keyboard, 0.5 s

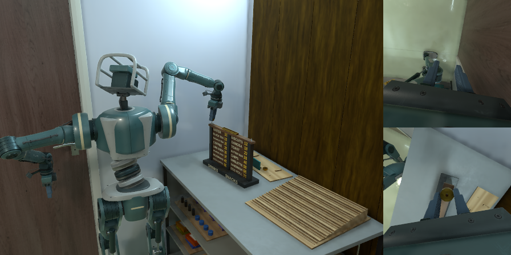R 119 615 1999, -16 98 8, 45 0 89, 29. L -773 911 1616, -1 100 0, -32 -1 95, 36. Base. Camera 918, 0 32 95, 100 1 0

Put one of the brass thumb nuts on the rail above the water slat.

R> f7 w1 x29
